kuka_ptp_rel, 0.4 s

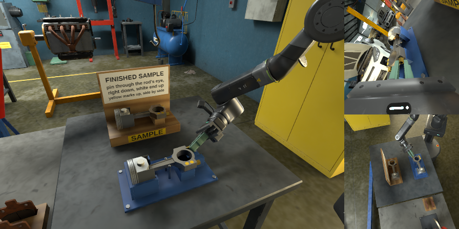R joints 37 59 71 77 77 103, 621 -178 55, 59 74 -31, 34 -59 -73, 12. Torso joints 418. Base. Camera 628 290 465, 11 -85 -52, -99 -13 1

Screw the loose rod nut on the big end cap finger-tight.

PTP_REL {A1 0.56, A2 2.32, A3 -2.06, A4 1.43, A5 4.92, A6 8.86}
GRIP(27.3)
